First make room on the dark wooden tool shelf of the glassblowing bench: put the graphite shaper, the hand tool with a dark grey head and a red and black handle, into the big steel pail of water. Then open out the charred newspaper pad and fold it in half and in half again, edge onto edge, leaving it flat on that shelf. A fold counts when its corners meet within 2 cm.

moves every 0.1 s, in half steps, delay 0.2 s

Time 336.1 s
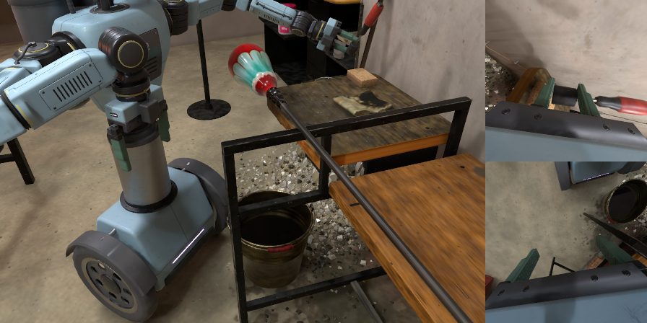C533 R446609426499600500550500587110e385575390 L593628622588538473530409470043e476577647

L389580513476486543500e471444508
L386590506481486548500e484442500
L390590505483486546500
L393594501485486546500
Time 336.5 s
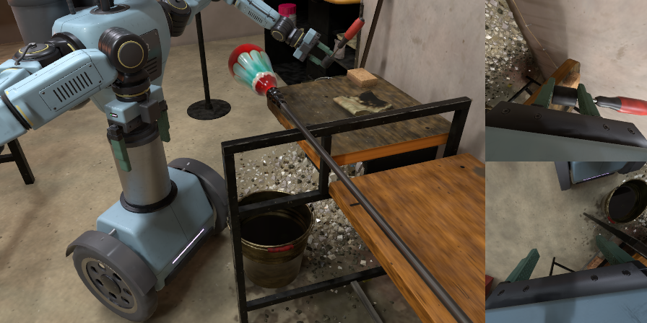C533 R446609426499600500550500587110e385575390 L572643626578556473555417489043e469569650

L395596500487486549500
L394594495485486548500
L392594489483484546500
L391590485482482544500
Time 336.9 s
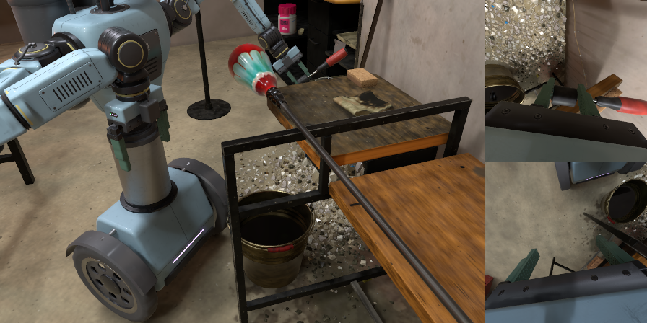C533 R446609426499600500550500587110e385575390 L549663626557578473581442505043e473559647

L392586477482482544500
L394582465480482542500
L393578457476480539500
L397570445475476537500
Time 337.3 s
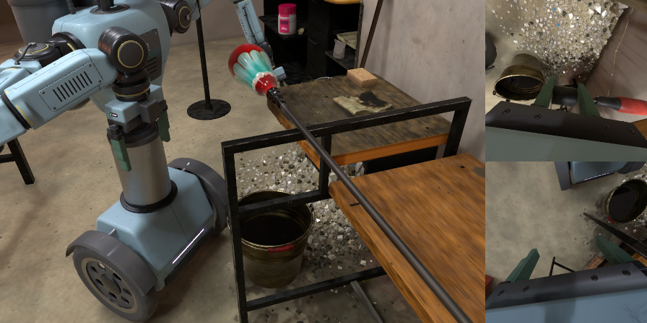C533 R446609426499600500550500587110e385575390 L525682621532589468594474523043e482561643

L400562434473476535500
L406552422470476530500
L411546413468474528500
L421536400466472526500
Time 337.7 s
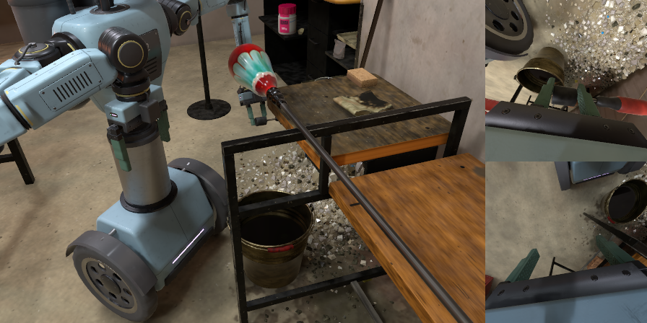C533 R446609426499600500550500587110e385575390 L499699606513586451589511544043e484577643

L431524389464472523500
L448510380463472521500
L463498374461474517500
L484484369460474515500
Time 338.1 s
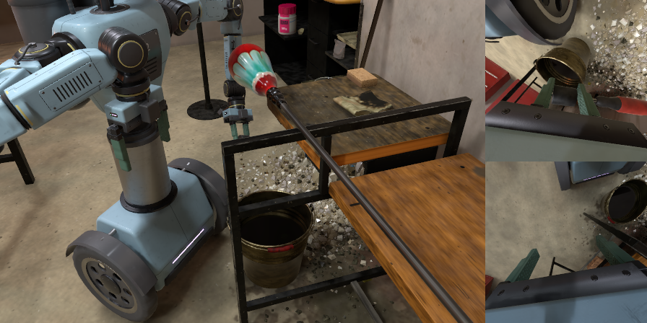C533 R446609426499600500550500587110e385575390 L485704585510575434576537554043e480590644

L500474369458474512500
L520472370460474511500
L534472373462472509500
L545478377466470509500
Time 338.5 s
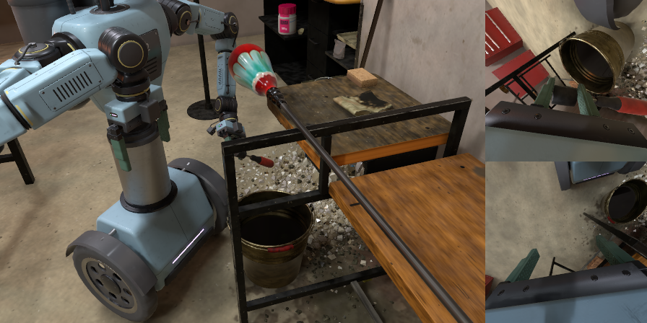C533 R446609426499600500550500587110e385575390 L483701556518553417559562552043e475606642

L555488382470466512500
L564504388474462513500
L569526397478460515500e463600416
L572550407483458518500e466596398
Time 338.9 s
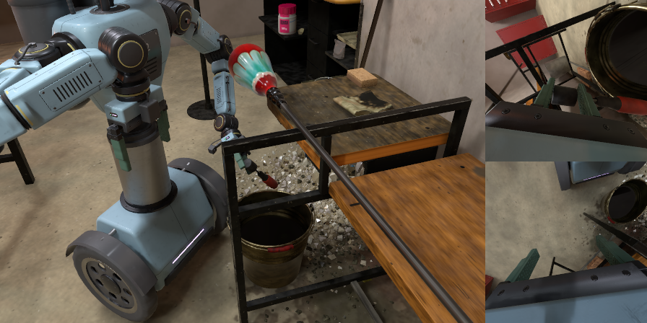C533 R446609426499600500550500587110e385575390 L494697529536533413540579546043e469625633

L572570419489456523500
L566592434494456527500
L559608450498456530500
L551622469504456533500
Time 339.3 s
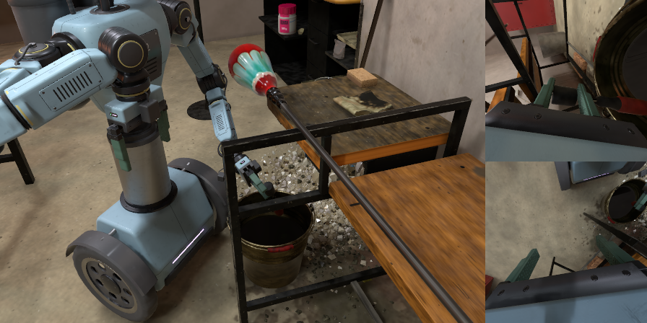C533 R446609426499600500550500587110e385575390 L509709508557530424512589544043e461646612

L540630487507456537500
L525620506509460538500
L512604518509466536500
L503586525510474532500
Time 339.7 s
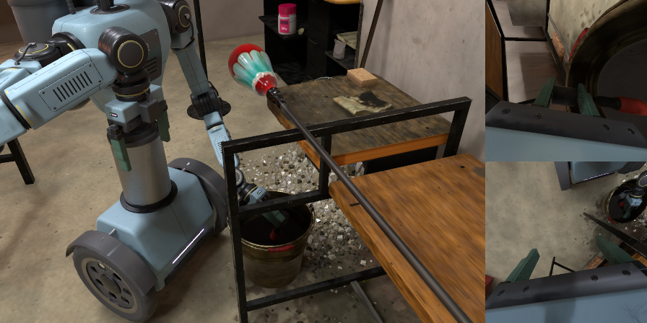C533 R446609426499600500550500587110e385575390 L520737502569550448471585543043e458656577

L498568526509478525500
L496550526505482519500
L497536522504486515500
L498522514503492510500
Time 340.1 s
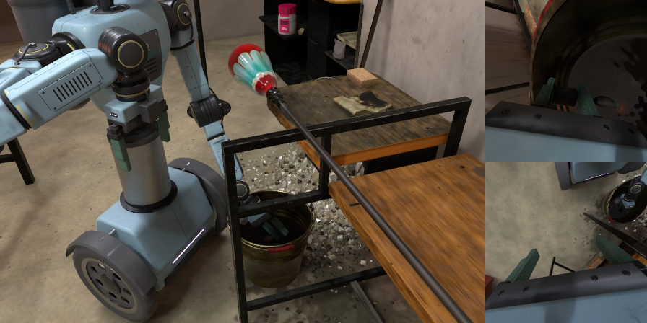C533 R446609426499600500550500587110e385575390 L520752507566565462449576541043e460655565

L499508504501498504500
hold
L500500500
hold
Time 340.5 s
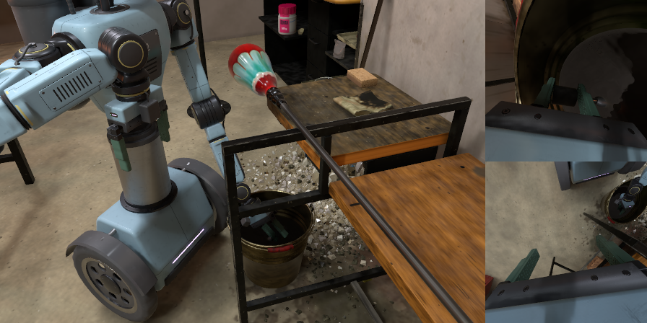C533 R446609426499600500550500587110e385575390 L520755509564569466443572539043e462654560

L500500500500500500540
L500500500500500500540
L500500500500500500540
hold
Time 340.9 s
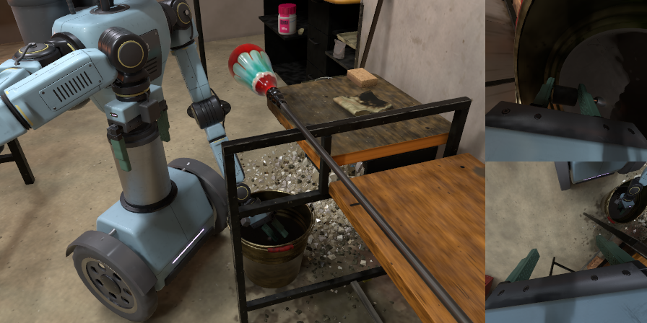C533 R446609426499600500550500587110e385575390 L520755509564569466443572539053e462654560

hold
hold
hold
hold
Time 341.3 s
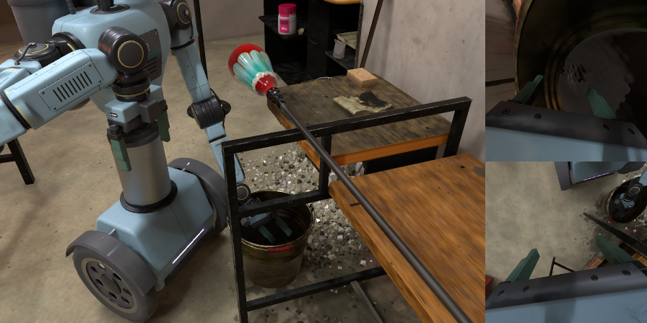C533 R446609426499600500550500587110e385575390 L520755509564569466443572539085e462654560

hold
L498498502
L494492503
L487486508
